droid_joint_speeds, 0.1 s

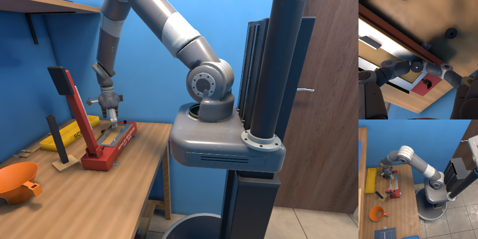R joints 20 40 -10 105 1 42 10, 532 -254 78, 0 1 -100, 53 -85 0, 28, tips 0 -27 158, 30 119 162, 0 24 159, -30 117 163. Torso joints 811. Base. Camera 85 561 511, 11 -90 -43, -99 -12 -1

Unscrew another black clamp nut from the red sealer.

[-0.45, 0.06, -0.55, 0.04, 0.53, 0.05, 1.63, 0.82, 0.000, 0.000, 0.000, 0.000, 0.000, 0.000, 0.000, 0.000, 0.000, 0.000, 0.000, 0.000, 0.000, 0.000, 0.000, 0.00]
